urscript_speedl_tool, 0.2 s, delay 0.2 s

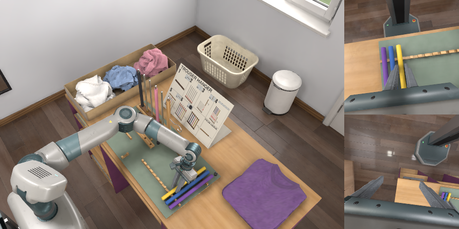R 119 1130 153, 0 100 0, -62 0 79, 128. L 19 1399 661, -27 94 -22, -62 0 79, 21. Base. Camera 1442, 0 78 63, 100 0 0

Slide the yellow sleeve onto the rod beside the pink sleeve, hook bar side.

speedl(in_tool([0.000, 0.000, 0.000, 0.00, 0.00, 0.00]), a=5) # right
rq_move(0) # right
speedl(in_tool([0.000, 0.000, 0.000, 0.00, 0.00, 0.00]), a=5) # left
rq_move(213) # left
set_base([0.000, 0.000, 0.00])
